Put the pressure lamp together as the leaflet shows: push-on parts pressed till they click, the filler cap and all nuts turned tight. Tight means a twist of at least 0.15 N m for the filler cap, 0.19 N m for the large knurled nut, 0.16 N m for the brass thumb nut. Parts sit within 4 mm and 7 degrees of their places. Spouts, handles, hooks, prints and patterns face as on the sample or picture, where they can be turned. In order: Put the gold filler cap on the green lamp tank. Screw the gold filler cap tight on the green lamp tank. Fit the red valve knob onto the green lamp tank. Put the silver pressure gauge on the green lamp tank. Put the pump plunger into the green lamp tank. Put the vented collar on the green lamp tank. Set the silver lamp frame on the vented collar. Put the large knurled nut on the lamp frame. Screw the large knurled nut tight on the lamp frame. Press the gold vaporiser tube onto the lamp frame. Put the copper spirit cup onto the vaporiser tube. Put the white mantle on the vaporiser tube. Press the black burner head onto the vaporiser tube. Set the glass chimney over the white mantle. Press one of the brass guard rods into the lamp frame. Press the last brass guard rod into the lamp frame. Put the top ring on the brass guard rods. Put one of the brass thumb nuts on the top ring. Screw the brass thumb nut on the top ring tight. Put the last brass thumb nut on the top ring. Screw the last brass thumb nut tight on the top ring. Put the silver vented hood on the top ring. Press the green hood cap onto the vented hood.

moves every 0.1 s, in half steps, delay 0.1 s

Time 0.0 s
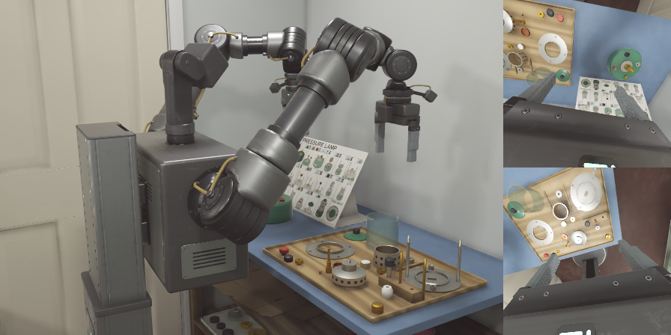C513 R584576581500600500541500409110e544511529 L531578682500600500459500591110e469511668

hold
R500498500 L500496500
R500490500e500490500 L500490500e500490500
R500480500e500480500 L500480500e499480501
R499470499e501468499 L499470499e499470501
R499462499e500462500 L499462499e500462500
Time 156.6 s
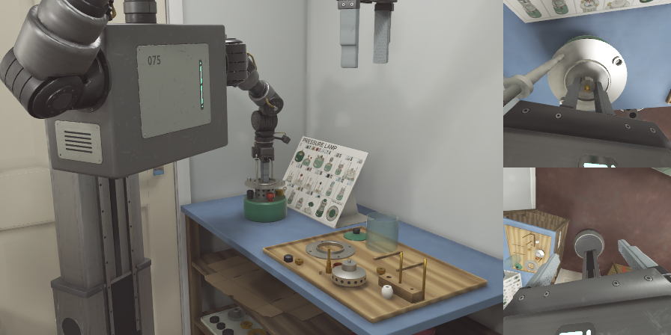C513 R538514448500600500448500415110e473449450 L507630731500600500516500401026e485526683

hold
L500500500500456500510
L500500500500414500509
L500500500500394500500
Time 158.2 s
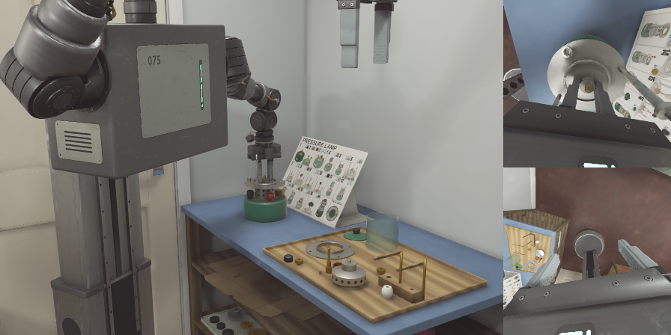C513 R538514448500600500448500415110e473449450 L507630732500600500595500531028e482537681

L500500500500608500500
L500500500500610500500
L500500500500608500506
L500500500500606500500
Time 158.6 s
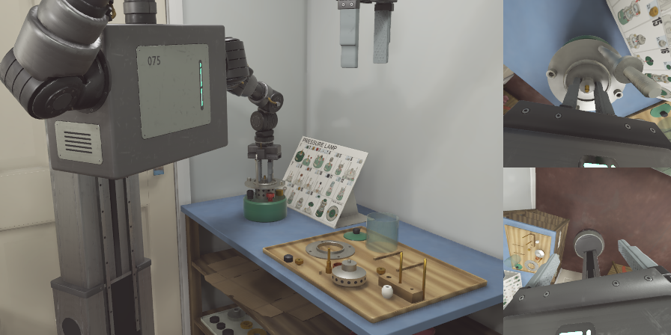C513 R538514447500600500448500415110e473449451 L507630732500600500590500457027e483533682

L500500500500608500500
L500500500500608500500e504476501
L500500500500602500500
L499500499500566500500
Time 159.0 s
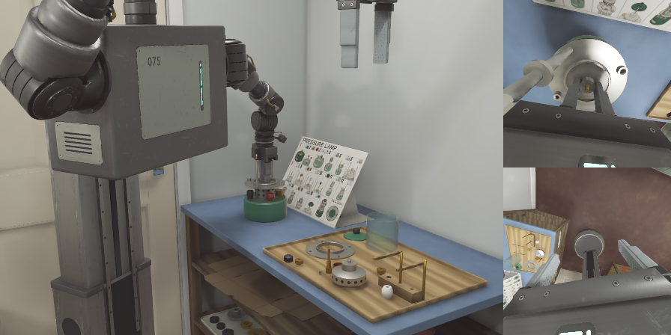C513 R538514447500600500448500415110e473449451 L507630731500600500527500404027e485527683

hold
L499500499500504500500
hold
hold
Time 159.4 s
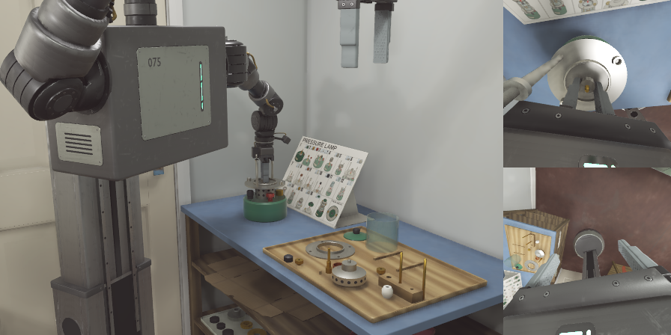C513 R538514448500600500448500415110e473449451 L507630731500600500515500401027e485525683

L499498501500456500510
L499498501500414500509
L500498500500392500500
L499498499500392500500
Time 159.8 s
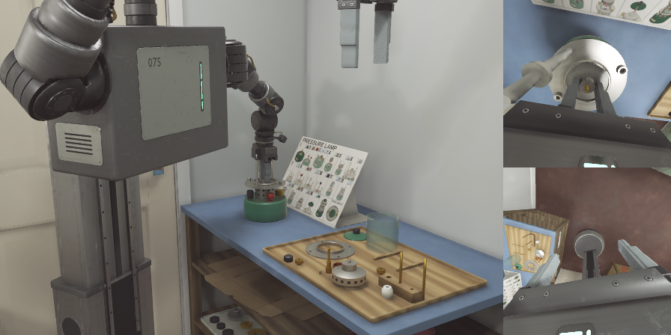C513 R538514448500600500448500415110e473449451 L507630732500600500551500414035e484527683

L499500499500392500500
L500500500500392500500e497532494
L500500500500392500500
L499500499500394500500
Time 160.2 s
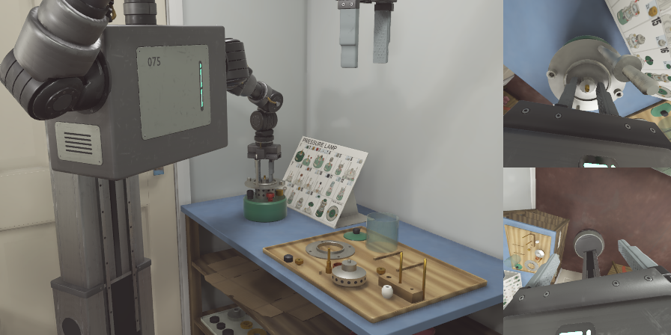C513 R538514448500600500448500415110e473449451 L507630732501600500596499474036e483533682

L500500500499394501500
L500498500499400501496
L501498499500434500500
L500500497500478500500
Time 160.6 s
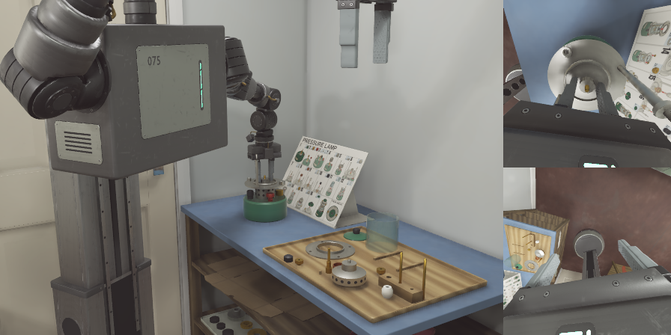C513 R538514448500600500448500415110e473449451 L507630732500600499590500543036e483538681

L500500500500536500496
L500498500500580500500
L500498500500604500496
L500500500500610500500
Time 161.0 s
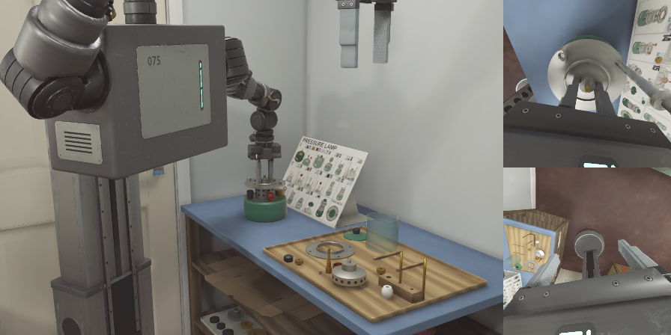C513 R538514448500600500448500415110e473449451 L507630732500600499599500514027e483537681

L500500500501610499496e496480504
L500500500501608499500
L500500500500608500500
L500500500500610500500
